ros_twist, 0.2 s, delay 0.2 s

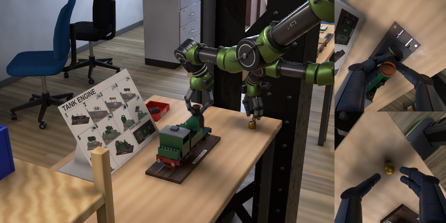R 473 -299 909, -11 8 -99, -78 62 14, 42, tips 0 -30 146, 12 29 147, -12 29 147. L 612 -54 1005, 12 8 -99, -82 -55 -15, 17, tips 0 18 145, 12 -17 146, -12 -16 147. Base. Camera -82 1416 1756, 44 -79 -42, -88 -48 -2

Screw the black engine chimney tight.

right_twist: {linear: {x: 0.000, y: 0.000, z: 0.000}, angular: {x: 0.00, y: 0.00, z: 0.00}}
right_gripper: {position: 0.041}
right_thumb: {thumb_x: 0.000, thumb_y: 0.000, thumb_z: 0.000}
right_index: {index_x: 0.000, index_y: 0.000, index_z: 0.000}
right_middle: {middle_x: 0.000, middle_y: 0.000, middle_z: 0.000}
left_twist: {linear: {x: 0.002, y: 0.003, z: -0.001}, angular: {x: 0.01, y: 0.01, z: -2.10}}
left_gripper: {position: 0.002}
left_thumb: {thumb_x: 0.000, thumb_y: 0.000, thumb_z: 0.000}
left_index: {index_x: 0.000, index_y: 0.000, index_z: 0.000}
left_middle: {middle_x: 0.000, middle_y: 0.000, middle_z: 0.000}
cmd_vel: {linear: {x: 0.000, y: 0.000}, angular: {z: 0.00}}
